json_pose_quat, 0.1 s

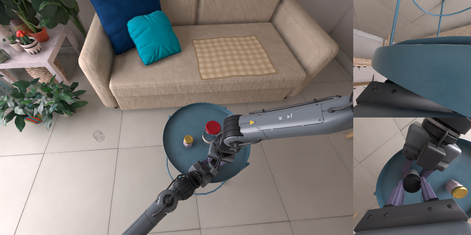R 428 -201 586, 1 0 -100, 39 92 0, 42. L 428 -200 531, 50 -76 -43, 84 55 0, 44. Base. Head -6 58. Camera 228 -7 1300, 52 -5 -85, -10 -100 0
{"right": {"position": [0.428, -0.201, 0.586], "rotation": [0.002, 0.197, 0.980, 0.001], "gripper": 0.042}, "left": {"position": [0.428, -0.200, 0.531], "rotation": [0.471, 0.401, 0.743, -0.254], "gripper": 0.044}, "base": [0.000, 0.000, 0.000], "head": [-0.099, 1.018]}

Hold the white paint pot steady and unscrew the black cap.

{"right": {"position": [0.427, -0.202, 0.582], "rotation": [0.002, 0.197, 0.980, 0.000], "gripper": 0.054}, "left": {"position": [0.428, -0.200, 0.532], "rotation": [0.472, 0.400, 0.743, -0.255], "gripper": 0.034}}
